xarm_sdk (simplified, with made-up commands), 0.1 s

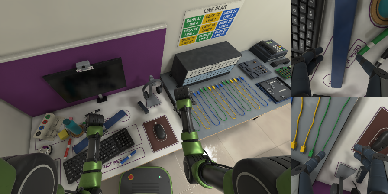R 551 -236 886, 0 -1 -100, -81 59 -1, 72, tips 0 -45 145, 12 44 147, -12 44 147. L 425 307 813, 0 -1 -100, 72 70 0, 82, tips 0 50 146, 12 -49 146, -12 -49 147. Base. Head 0 57. Camera 102 0 1689, 54 0 -84, 0 -100 0
right.set_servo_cartesian([551.1, -236.0, 885.5, -179.6, -0.2, -126.3])
right.set_gripper_position(487)
right.move_thumb(0.0, -45.2, 145.3)
right.move_index(11.5, 44.4, 146.8)
right.move_middle(-11.5, 43.9, 146.7)
left.set_servo_cartesian([424.8, 307.0, 813.0, -179.9, 0.4, 134.1])
left.set_gripper_position(551)
left.move_thumb(0.0, 50.3, 145.6)
left.move_index(11.5, -48.6, 146.4)
left.move_middle(-11.5, -48.6, 146.5)
base.move(0.0, 0.0, 0.0)
head.move(0.0, 57.1)

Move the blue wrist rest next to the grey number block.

right.set_servo_cartesian([551.3, -235.9, 885.4, -179.6, -0.3, -126.3])
right.set_gripper_position(494)
right.move_thumb(0.0, -45.9, 145.3)
right.move_index(11.5, 44.8, 146.8)
right.move_middle(-11.5, 44.3, 146.7)
left.set_servo_cartesian([421.1, 312.1, 796.4, -180.0, 0.0, 134.1])
left.set_gripper_position(554)
left.move_thumb(0.0, 50.2, 145.7)
left.move_index(11.5, -49.0, 146.3)
left.move_middle(-11.5, -49.5, 146.4)
base.move(0.1, -0.1, 0.0)
head.move(0.1, 57.0)
